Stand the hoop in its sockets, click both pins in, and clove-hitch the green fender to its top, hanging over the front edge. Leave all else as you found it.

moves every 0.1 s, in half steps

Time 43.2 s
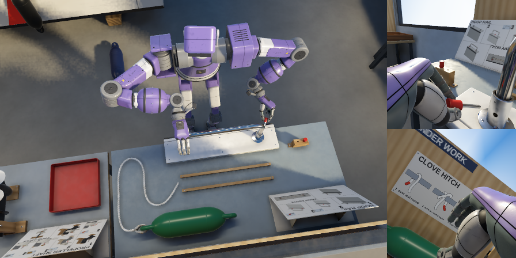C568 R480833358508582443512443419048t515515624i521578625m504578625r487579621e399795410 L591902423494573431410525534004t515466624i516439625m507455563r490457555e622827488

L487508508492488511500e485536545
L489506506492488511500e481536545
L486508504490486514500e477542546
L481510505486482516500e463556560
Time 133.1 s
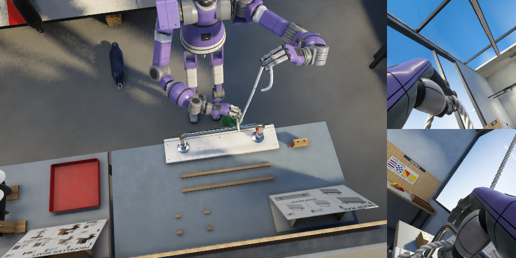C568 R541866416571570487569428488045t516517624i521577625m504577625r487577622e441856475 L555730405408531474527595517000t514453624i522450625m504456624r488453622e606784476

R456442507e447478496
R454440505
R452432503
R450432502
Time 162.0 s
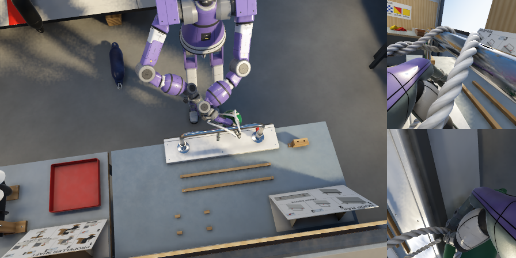C568 R515910428580497439489598481000t515541623i521550625m504547624r488547622e424842469 L536894392519566427403522494096t516512623i521394624m504394625r488394622e551849477

L501504494
hold
hold
Lt499491502i500502501m500503500r500502500
Lt499485502i500508501m500508500r500508500
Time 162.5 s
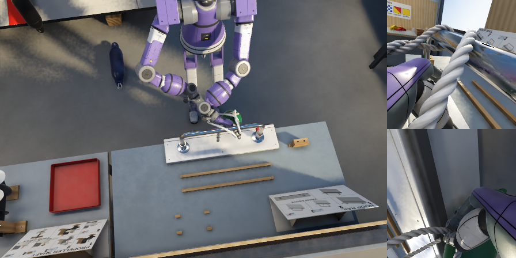C568 R515910428580497439489598481000t515541623i521550625m504547624r488547622e424842469 L536895392519566427403521494096t516511623i521395624m504394625r488394622e550849477

Lt499483501i500511501m500512500r500511500
Lt500487500i500513500m500512500r500511500
Lt500489500i500511500m500512500r500511500
Lt500488500i500512500m500512500r500511500
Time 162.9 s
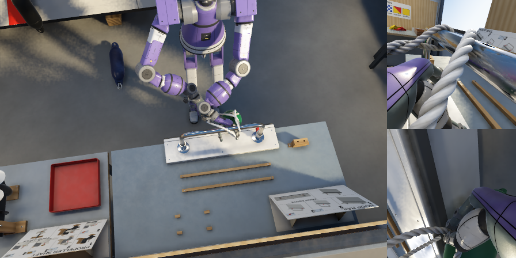C568 R515910428580497439489598481000t515541623i521550625m504547624r488547622e424842469 L536895392519566427403521494068t515493624i521410625m504409625r488407622e550849477

Lt500485500i500512500m500512500r500511500
Lt500488500i500512500m500512500r500511500
Lt500496500i500512500m500512500r500512500
Lt500499500i500505500m500505500r500511500
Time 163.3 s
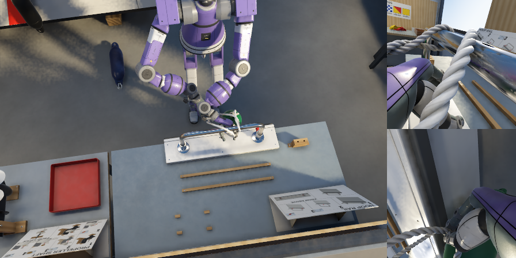C568 R515910428580497439489598481000t515541623i521550625m504547624r488547622e424842469 L536895392519566427403521494039t515479624i521424625m504424625r488422622e550849477

Lt500498500i500505500m500505500r500505500
Lt500496499m500501499r500506500
Lt502482496i500511498m500506499r500505500
Lt500498500i500502500m500501500r500502500
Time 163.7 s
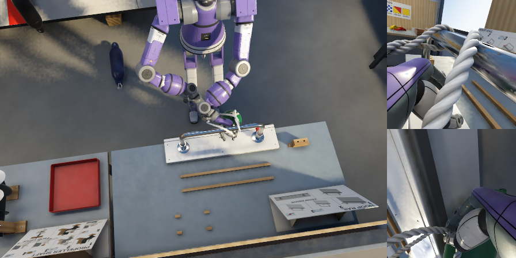C568 R515910428580497439489598481000t515541623i521550625m504547624r488547622e424842469 L536895392519566427403521494029t515474624i521430625m505428625r488430622e550849477

Lt501486497i500509498m500505499r500504500
Lt499509502i500496501m499499501r500498500
hold
hold
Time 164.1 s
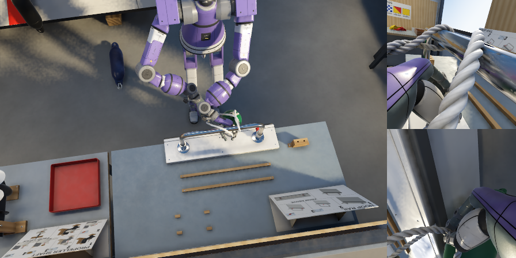C568 R515910428580497439489598481000t515541623i521550625m504547624r488547622e424842469 L536895392519566427403521494026t515472624i521432625m504430625r488430622e550849477

hold
Lt500498500i500501500m500502500r500502500
Lt500494500i500505500m500506500r500506500
hold
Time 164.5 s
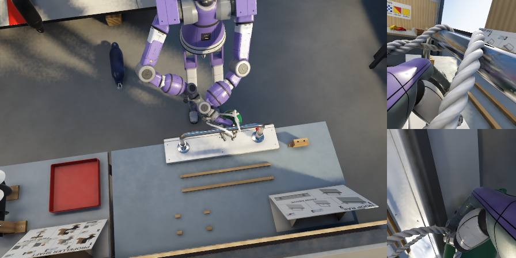C568 R515910428580497439489598481000t515541623i521550625m504547624r488547622e424842469 L536895392519566427403521494025t515473624i521433625m504433626r488433622e550849477

Lt500495500i500505500m500506500r500506500
Lt500496500i500505500m500506500r500506500
Lt500496500i500505500m500506500r500506500
Lt500496500i500506500m500506500r500506499
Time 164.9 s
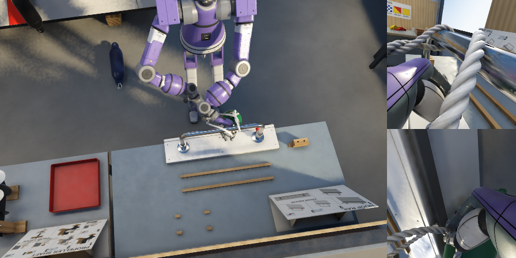C568 R515910428580497439489598481000t515541623i521550625m504547624r488547622e424842469 L536895392519566427403521494013t515468624i521439626m504440626r488440622e550849477

Lt500496500i500506500m500506500r500506499
Lt500496500i500506500m500506500r500506500
Lt500495500i500506500m500506500
Lt500495500i500506500m500506500r500505500
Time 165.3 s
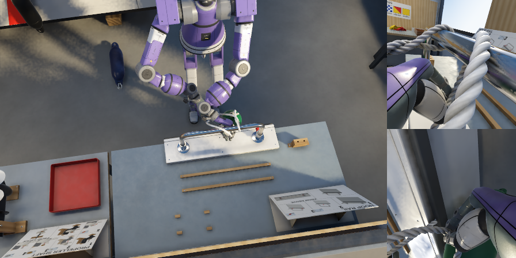C568 R515910428580497439489598481000t515541623i521550625m504547624r488547622e424842469 L536895392519566427403521494001t515463625i521445626m504447626r488447622e550849477

Lt500495500i500506499m500506499r500506500
Lt500495500i500507498m500505499
Lt500494500r500504500
Lt500493500
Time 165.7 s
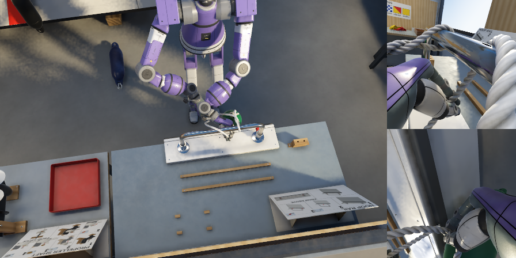C568 R515910428580497439489598481000t515541623i521550625m504547624r488547622e424842469 L536895392519566427403521494000t515460626i521449626m503452625r488452622e550849477

Lt500492499
Lt501485494i499508497m501504498
Lt503466484i497521491m502509495
Lt506453472i496529485m502514492
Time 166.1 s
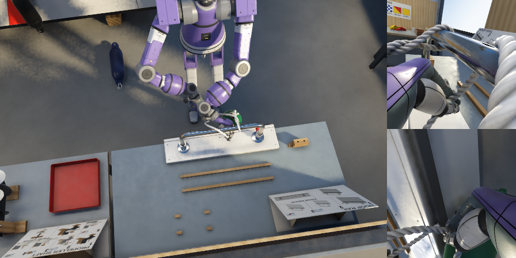C568 R515910428580497439489598481000t515541623i521550625m504547624r488547622e424842469 L536895392519566427403521494000t516456625i522449626m506454624r488453622e550849477

Lt506455472i496528485
hold
L494494503
L489486506502500500500e503490491
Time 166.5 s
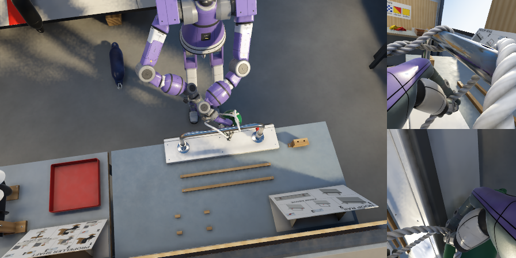C568 R515910428580497439489598481000t515541623i521550625m504547624r488547622e424842469 L535894392519566427402521494000t515454624i522449626m504456624r488453622e550849477

L485480508504498499500t507457473e502488490
R500498498 L483478509e501492492
R498498498 L482478513504500501500e504498497
R495496497 L484474515504502501500
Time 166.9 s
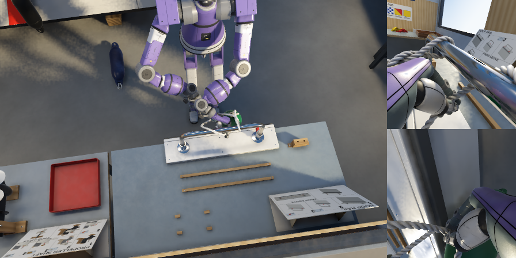C568 R514910428579497439489598481000t515541623i521550625m504547624r488547622e424842469 L532890394519568429403521494000t515454624i522449626m504456624r488453622e551847475

R495496497 L485472519504504499500
R495496497 L486474524504506499500
R493492495 L486472526502508500500
R491492493 L486470528502510500500
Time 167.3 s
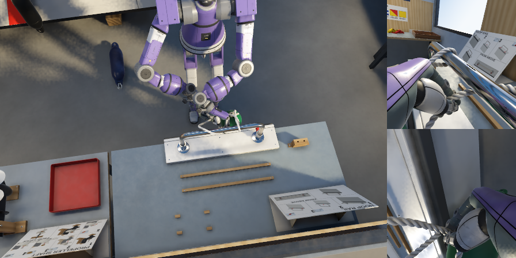C568 R513908427579497439489598481000t515541623i521550625m504547624r488547622e423841468 L528883400516569430402521500000t515454624i522448626m504456624r488453622e555848476

R491490493 L488468530502512498500
R491488493 L488468528502514498500
R489486492500502500500 L492466526500520498500
R487484492 L495464523498524498500
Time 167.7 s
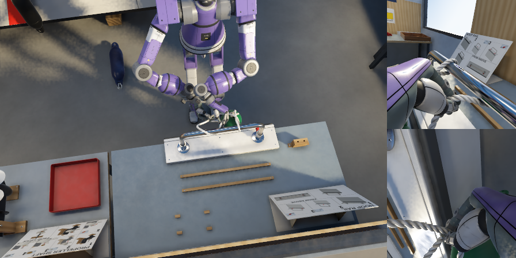C568 R511906425579497439489598482000t515541623i521550625m504547624r488547622e420839468 L526876405507570429403523512000t515454624i522448626m504456624r488453622e561848477

R486480490500500502500 L501462520496528499500e555502514
R484480490502500502500 L503460518493532497500e558506522
R484478490502500502500 L505460517493534497500e562500523
R484476488500502502500 L507458519493536497500
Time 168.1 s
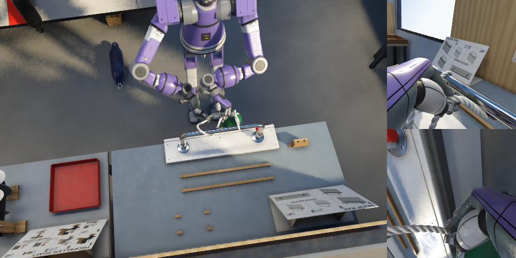C568 R507901423579499438488598483000t515541623i521550625m504547624r488547622e417835467 L526868409492567426409525533000t515454624i522448626m504456624r488453622e573848480

R484476488500502502500 L507458517493536497500
R484478488 L505460517493536497500
R489484492502500502500 L502472514496526499500
R495492497 L501486506
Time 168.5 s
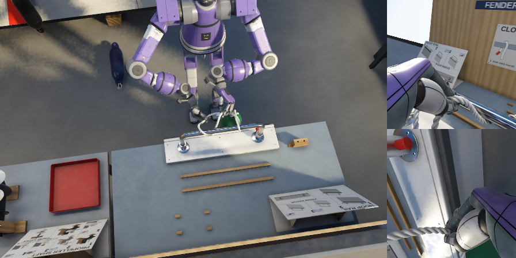C568 R505898421578500438487598484000t515541623i521550625m504547624r488547622e414830466 L526861412478565427418528550000t515454624i522448626m504456624r488453622e586844484

L500496502498502500500
L500498500
hold
hold
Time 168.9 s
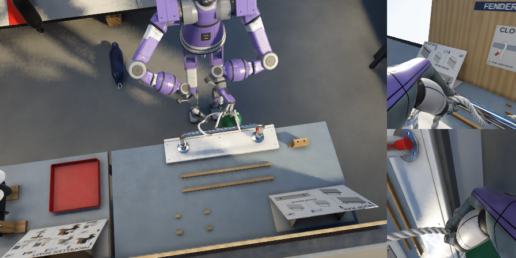C568 R505897421578501438486598484000t515541623i521550625m504547624r488547622e414830466 L526860412477564427419529551000t515454624i522448626m504456624r488453622e587844484

R498496498 L504494499498508498500
R497488496500500502500 L506486499493516495500e535480505
R497482494501502504500 L510480500491522493500
R497482494 L512480500489524494500
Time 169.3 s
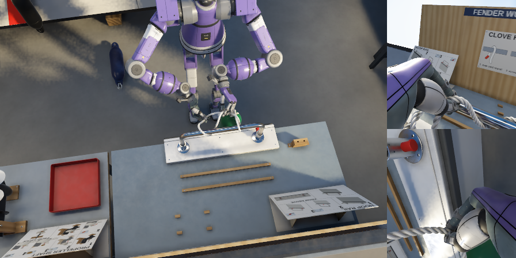C568 R504895420578502437485598484000t515541623i521550625m504547624r488547622e414828465 L527857412471562427426534558000t515454624i522448626m504456624r488453622e592841485

R495482493503500504500 L510480499489524494500
R495482493503500504500 L510478499489524494500
R497480492503502504500 L510480499491524493500
R497482494 L512480498491526495500
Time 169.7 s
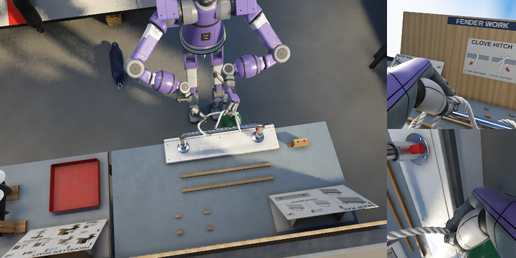C568 R503891418577505436482597486000t515541623i521550625m504547624r488547622e413824463 L529853412461558429439542567000t515454624i522448626m504457623r488453622e601836489

R497482492501502504500 L510478499489524496500e543466518
R497482492e500476488 L510480499489524494500
R497482494503502504500e500476488 L510480497489524494500
R497480492e499478492 L510480497489524496500
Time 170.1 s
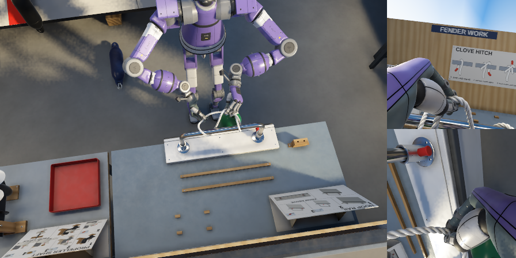C568 R503888417576507436480597487000t515541623i521550625m504547624r488547622e413820461 L530849411453555431452549573000t515454624i522448626m504457623r488453622e609829492

R497480494503502504500 L510478497489522496500
R499480492503502504500 L510478497489520496500
R499482492503502504500 L510480497489520496500
R497480492503502504500 L509478495487522496500
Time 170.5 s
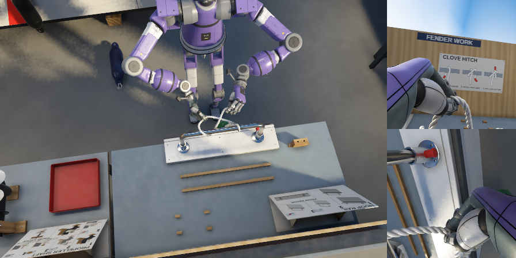C568 R502883415575511435477597489000t515541623i521550625m504547624r488548622e413815459 L532845410443551436467557575000t515453624i522448626m504458623r488453622e614825496

R499480492503502504500 L507478495487520496500
R501478492503502504500 L507478495487520496500
R501478492503502504500 L507478495487518496500
R501478492503504506500 L507478493487518496500
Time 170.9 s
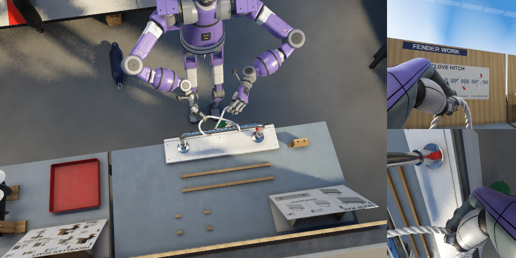C568 R502879413573514433474596492000t515541623i521550625m504547624r488548622e414811458 L533840409436547439479565573000t515453624i522448626m504458623r488453622e617822499

R501480492 L507480493488518498500
R503478491503502504500 L507478493488518498500
R503480491503502504500 L505480495488518498500
R502478490503504506500 L505480495488518498500
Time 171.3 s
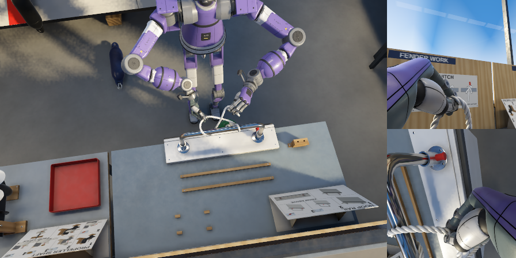C568 R502875412572517432471596494000t515541623i521550625m504547624r488548622e415806456 L534836408430544443489571569000t515453624i522448626m504458623r488453622e618822502

R501484492 L505484495490514498500e494528513
R501488496502502502500 L503486495491510497500e492532513
R501490496 L498490498494510499500i496530484e485538510
R501490496500500502500 L480480499492512501500e463572512
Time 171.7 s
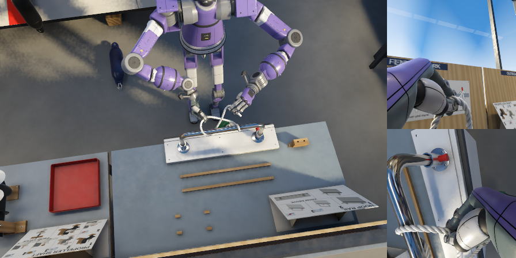C568 R503872410570520431469595496000t515541623i521550625m504547624r487548622e416803454 L534833407426542448497576565000t515453624i522448626m504458623r488453622e617829504

R501490496501500504500 L486484498492510501500e433612524
R501490496502502502500 L516498496496504499500i496530484e423614538
R501490496502502502500 L529502494496500499500e442576529
R503492495 L516496496494504499500e463538508
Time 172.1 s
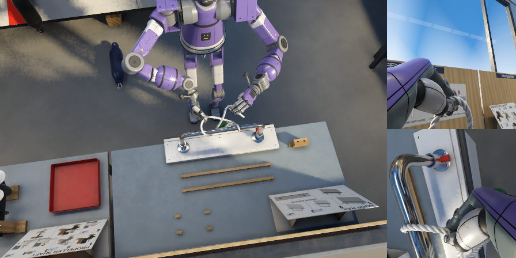C568 R503870409569522431468595497000t515541623i521550625m504547624r487548622e417801453 L535832407424540449500578562000t515453624i522448626m504458623r488453622e604848510

R505486491503502504500 L505486493490512498500e462530492
R508472485505504505500 L506474489483518496500e448532478
R509468482505504507500 L510474488479524497500
R511466480505504509500 L510472488477526497500
